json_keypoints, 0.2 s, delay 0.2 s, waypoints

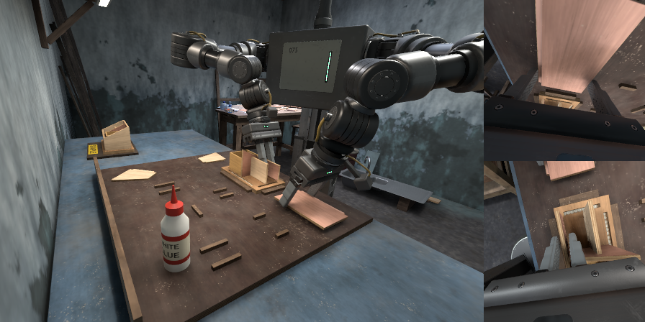R 429 49 60, 13 40 -91, 96 -30 0, 17. L 508 190 35, -13 -40 -91, 95 -30 0, 87. Base. Camera 990 380 292, -75 -57 -33, -62 78 5
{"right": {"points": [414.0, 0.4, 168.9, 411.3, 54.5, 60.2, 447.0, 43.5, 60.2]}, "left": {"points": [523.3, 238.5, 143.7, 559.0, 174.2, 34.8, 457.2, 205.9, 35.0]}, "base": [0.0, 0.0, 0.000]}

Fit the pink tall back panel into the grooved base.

{"right": {"points": [413.4, -0.8, 175.0, 409.6, 53.2, 66.3, 445.5, 42.2, 66.1]}, "left": {"points": [522.3, 238.7, 149.7, 554.2, 175.8, 41.3, 462.1, 204.4, 40.5]}}
